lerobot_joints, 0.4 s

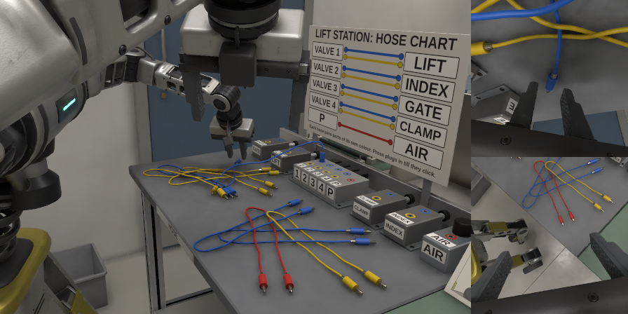R joints 134 68 -100 111 133 -85 -24, 358 -206 319, 10 51 -85, 96 -28 -5, 100. L joints 91 75 -104 106 58 -82 102, 435 465 38, 20 43 -88, -91 42 0, 30. Torso joints 388. Base. Camera 287 -673 431, 12 94 -33, 99 -12 0
{"right_j1.pos": 134.3, "right_j2.pos": 68.4, "right_j3.pos": -100.4, "right_j4.pos": 111.1, "right_j5.pos": 133.5, "right_j6.pos": -85.2, "right_j7.pos": -23.6, "right_grip.pos": 91, "left_j1.pos": 90.8, "left_j2.pos": 75.1, "left_j3.pos": -104.2, "left_j4.pos": 106.3, "left_j5.pos": 58.0, "left_j6.pos": -81.9, "left_j7.pos": 101.9, "left_grip.pos": 27, "t1.pos": 387.6, "forward.pos": 0.0, "left.pos": 0.0, "turn_left.pos": 0.0}

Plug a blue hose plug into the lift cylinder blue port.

{"right_j1.pos": 134.3, "right_j2.pos": 68.4, "right_j3.pos": -100.4, "right_j4.pos": 111.1, "right_j5.pos": 133.5, "right_j6.pos": -85.2, "right_j7.pos": -23.6, "right_grip.pos": 91, "left_j1.pos": 88.0, "left_j2.pos": 74.3, "left_j3.pos": -105.1, "left_j4.pos": 104.3, "left_j5.pos": 56.4, "left_j6.pos": -78.5, "left_j7.pos": 102.9, "left_grip.pos": 27, "t1.pos": 387.7, "forward.pos": 0.0, "left.pos": 0.0, "turn_left.pos": 0.0}
